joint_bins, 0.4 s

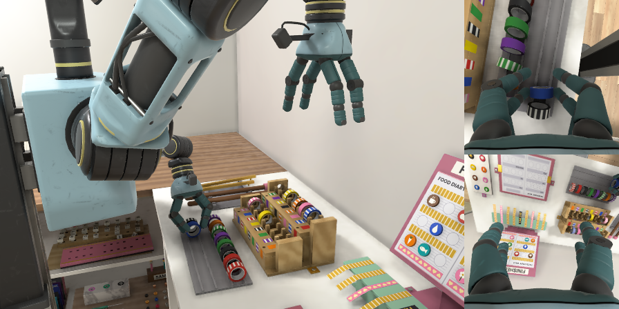R joints -12 133 36 104 -44 95 125, 392 -267 416, 0 0 -100, 0 100 0, 112, tips 19 -66 131, 19 66 131, -19 66 131, -19 -66 131. L joints 5 56 -35 133 67 -73 48, 300 110 52, -3 -50 -87, -100 6 0, 31, tips 19 24 130, 19 -23 130, -19 -27 131, -19 27 131. Torso joints 709. Base. Camera -15 -735 532, 44 85 -30, 88 -47 -3

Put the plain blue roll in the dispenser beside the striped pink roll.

128 128 128 128 128 128 128 255 128 128 128 128 128 128 128 128 128 128 128 128 163 115 135 127 139 108 126 71 128 128 128 128 128 128 128 128 128 128 128 128 128 128 128 128
